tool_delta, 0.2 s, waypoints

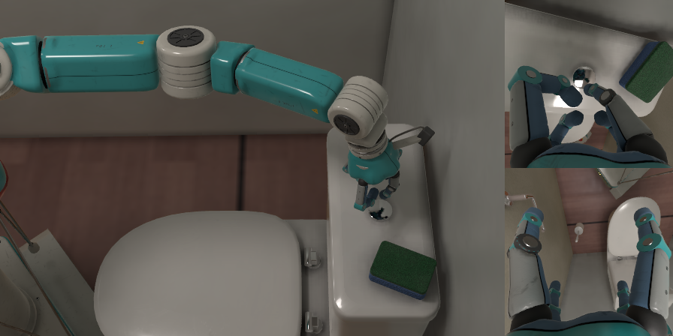R -451 866 287, 0 100 0, 78 0 62, 126, tips 0 -73 123, 72 0 123, 0 72 123, -72 0 123. L 150 1060 589, 24 96 -13, 79 -27 -55, 6, tips 0 0 123, 19 0 91, 0 -19 91, -19 0 91. Camera 1125, -5 85 52, 100 6 0

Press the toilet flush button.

R500500500 L498487549500500500499t500499500i500500501m500500500r500500500
